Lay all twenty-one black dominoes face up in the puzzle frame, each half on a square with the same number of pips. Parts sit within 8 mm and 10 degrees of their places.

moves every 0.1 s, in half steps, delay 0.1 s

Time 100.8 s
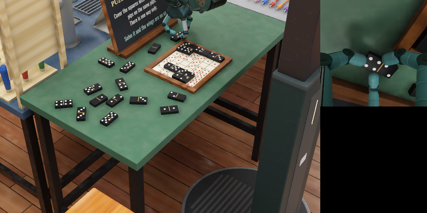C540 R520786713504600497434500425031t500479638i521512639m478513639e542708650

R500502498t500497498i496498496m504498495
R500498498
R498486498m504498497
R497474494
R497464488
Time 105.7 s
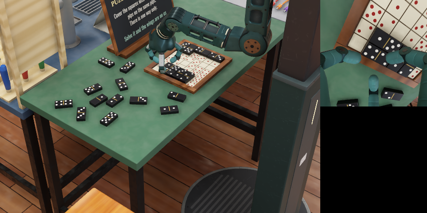C540 R504776643506599508582499443046t500469637i527516636m473516636e577724607

R526486378489480507500
R526494378487480508500
R521500401489482505500
R515502434492488503500
R506502465496494502500
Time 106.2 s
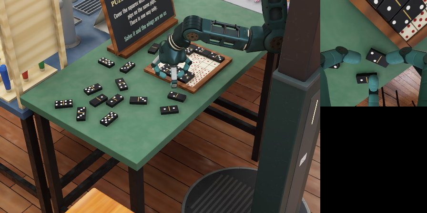C540 R510774616501600501591500458046t500469637i527516636m473516636e592721609

hold
hold
hold
R500524498
R500548500
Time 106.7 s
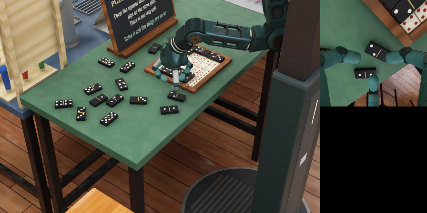C540 R510775615500600500591500458046t500469637i527516636m473516636e592721610

R500556500
R500548500
R500532500
R500516500
R500506500
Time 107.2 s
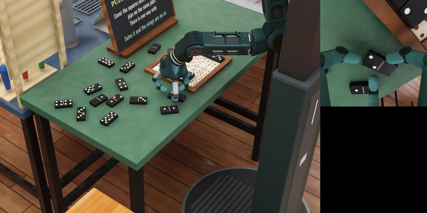C540 R510786615500600500591500458046t500469637i527516636m473516636e592721610

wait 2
Rt500501500i498499500m502499500
Rt500507500i493496500m507496500
Rt500510500i490494500m510494500
Rt500511500i490494500m510494500
Rt500510500i497498500m504498500
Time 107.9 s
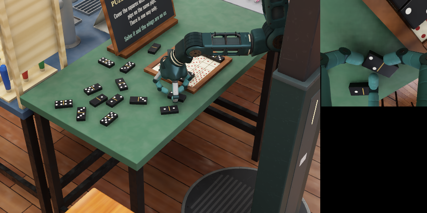C540 R510786615500600500591500459033t500477637i522512637m478513637e592721610

Rt500497499i497498497m503498497
hold
R500492500
R500480502
R499470506
